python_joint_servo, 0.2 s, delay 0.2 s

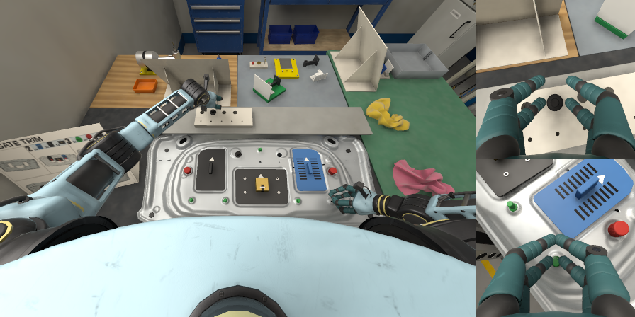R joints -31 114 -48 120 65 21 80, 247 -371 25, 35 42 -84, 77 -64 0, 0, tips 19 -6 130, 19 6 130, -19 12 131, -19 -11 131. L joints 51 20 -60 63 -147 52 -59, 679 122 72, 59 -12 -80, -19 -98 0, 28, tips 18 22 131, 19 -22 131, -19 -22 131, -19 22 131. Torso joints 916. Base. Head 0 64. Camera 115 -2 635, 43 0 -90, 0 -100 0
right.servo_j([-0.539, 1.982, -0.843, 2.093, 1.132, 0.370, 1.402])
right.gripper.move(0.000)
right.move_thumb(0.019, -0.006, 0.130)
right.move_index(0.019, 0.006, 0.130)
right.move_middle(-0.019, 0.012, 0.131)
right.move_ring(-0.019, -0.011, 0.131)
left.servo_j([0.897, 0.344, -1.047, 1.104, -2.557, 0.910, -1.024])
left.gripper.move(0.028)
left.move_thumb(0.018, 0.022, 0.131)
left.move_index(0.019, -0.022, 0.131)
left.move_middle(-0.019, -0.022, 0.131)
left.move_ring(-0.019, 0.022, 0.131)
torso.move(0.916)
base.move(0.000, 0.000, 0.000)
head.move(0.001, 1.120)

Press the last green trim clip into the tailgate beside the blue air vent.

right.servo_j([-0.546, 1.964, -0.829, 2.083, 1.127, 0.357, 1.403])
right.move_thumb(0.019, 0.001, 0.127)
right.move_index(0.019, -0.005, 0.125)
right.move_middle(-0.019, -0.003, 0.125)
right.move_ring(-0.019, 0.004, 0.125)
left.servo_j([0.892, 0.333, -1.055, 1.089, -2.585, 0.899, -1.004])
left.gripper.move(0.024)
left.move_thumb(0.018, 0.020, 0.131)
left.move_index(0.019, -0.019, 0.131)
left.move_middle(-0.019, -0.019, 0.131)
left.move_ring(-0.019, 0.020, 0.130)
